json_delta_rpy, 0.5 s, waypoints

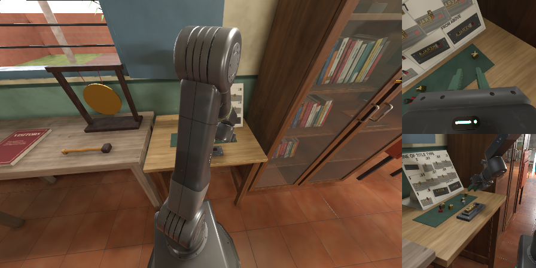R 460 -314 77, 64 -38 -67, -63 -76 -16, 31. Camera -88 -22 619, 72 -18 -67, -25 -97 0

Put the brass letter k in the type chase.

{"arm": {"position": {"x": 22.4, "y": -53.9, "z": -12.7}, "rotation": {"roll": -5.0, "pitch": -0.1, "yaw": 26.7}}}
